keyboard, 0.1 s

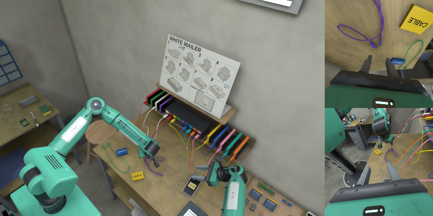R 161 1006 588, -81 48 35, 40 0 92, 51. L -119 1171 817, -26 86 45, -92 -7 -39, 42. Base. Camera 1256, -1 69 72, 100 1 0

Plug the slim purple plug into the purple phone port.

L> f6 w2 q1 l1
